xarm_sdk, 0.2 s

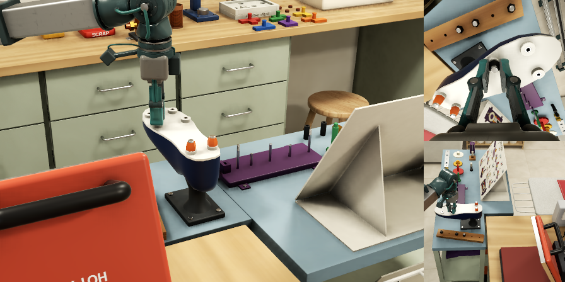R 640 -563 170, 0 0 -100, 49 87 0, 15. Base. Camera 215 -1620 667, 41 80 -44, 89 -46 1
arm.set_servo_cartesian([640.0, -563.4, 169.5, 180.0, 0.0, 150.7])
arm.set_gripper_position(137)
base.move(0.0, 0.0, 0.0)

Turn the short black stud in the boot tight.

arm.set_servo_cartesian([640.0, -563.3, 169.6, 179.9, 0.0, 150.7])
arm.set_gripper_position(227)
base.move(-0.2, 0.0, 0.0)
